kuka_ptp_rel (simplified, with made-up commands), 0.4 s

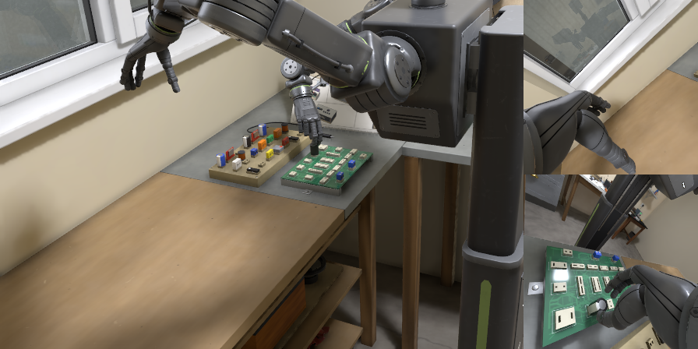R joints 81 48 -115 70 130 -77 -125, 459 -296 76, -1 -1 -100, -68 73 0, 30, tips 13 18 104, 20 61 105, 5 61 105, -8 34 55, -18 33 50. L joints -21 127 32 116 95 -54 51, 503 266 416, 0 0 -100, -100 0 0, 81, tips 13 10 103, 18 -89 104, 3 -90 105, -11 -90 102, -24 -88 86. Torso joints 790. Base. Camera -308 1170 796, 49 -75 -44, -86 -51 -9

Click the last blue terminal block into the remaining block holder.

R: PTP_REL {A1 1.06, A2 2.21, A3 1.55, A4 2.60, A5 1.59, A6 7.34, A7 13.78}
R: GRIP(25.6)
R: SET_thumb({thumb_x 0.2, thumb_y 3.5, thumb_z -0.1})
R: SET_index({index_x 0.0, index_y -1.7, index_z 0.0})
R: SET_middle({middle_x 0.0, middle_y -2.2, middle_z 0.0})
